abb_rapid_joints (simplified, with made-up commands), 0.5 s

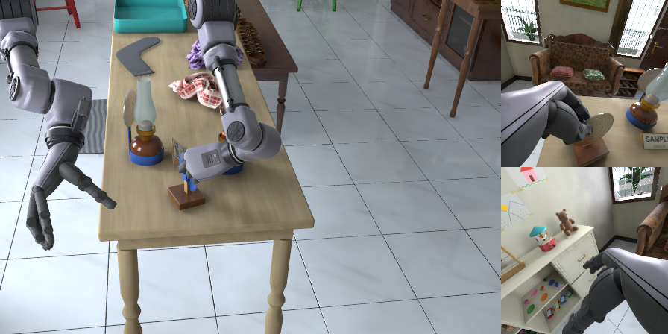R joints -6 -1 95 154 40 -75, 521 -189 266, 70 36 -62, 32 -93 -17, 96, tips 15 -12 123, 26 105 124, 5 106 125, -16 106 122, -40 102 103. L joints 8 -5 50 35 -98 -82, 198 119 113, -68 -2 -73, 0 100 -3, 0, tips 15 -38 124, 21 -52 125, 5 -50 125, -11 -40 59, -27 -39 53. Torso joints 760. Base. Camera 1334 -275 889, -76 37 -54, 40 91 6
T_ROB_R: MoveAbsJ [-6.0,-0.7,94.8,154.0,40.0,-74.9], v10, fine, tool0;
T_ROB_R: g_MoveTo 96.0;
T_ROB_R: Set_thumb [15.0,-12.0,123.1];
T_ROB_R: Set_index [25.9,105.4,124.4];
T_ROB_R: Set_middle [5.0,106.3,125.3];
T_ROB_R: Set_ring [-16.1,106.2,121.7];
T_ROB_R: Set_little [-39.7,102.0,103.2];
T_ROB_L: MoveAbsJ [7.5,-4.6,50.5,35.3,-97.6,-81.8], v10, fine, tool0;
T_ROB_L: g_MoveTo 0.0;
T_ROB_L: Set_thumb [15.4,-38.1,123.7];
T_ROB_L: Set_index [20.9,-52.2,124.8];
T_ROB_L: Set_middle [5.0,-50.0,124.8];
T_ROB_L: Set_ring [-11.5,-40.3,59.0];
T_ROB_L: Set_little [-27.4,-39.0,53.3];
Set_torso [760.4];
Set_base [0.0,0.0,0.0];

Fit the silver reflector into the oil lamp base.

T_ROB_L: MoveAbsJ [-8.3,1.9,76.4,48.9,-100.1,-70.3], v300, fine, tool0;
T_ROB_L: Set_thumb [16.2,-44.1,121.8];
T_ROB_L: Set_index [20.9,-49.3,123.8];
T_ROB_L: Set_middle [5.0,-47.0,123.4];
T_ROB_L: Set_ring [-11.5,-41.3,57.4];
T_ROB_L: Set_little [-27.5,-40.2,51.4];
